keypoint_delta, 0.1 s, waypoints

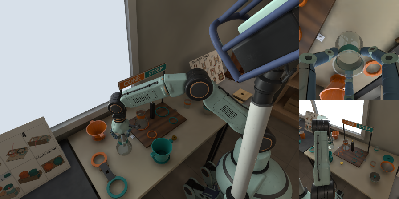R -143 737 562, 0 100 0, -68 0 -73, 53, tips 0 -33 147, 30 18 147, -30 17 147. Base. Camera 841, 0 64 77, 100 0 0

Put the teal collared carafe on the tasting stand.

R499500500488500486515500513t500515494i480488492m521488491 B500500500
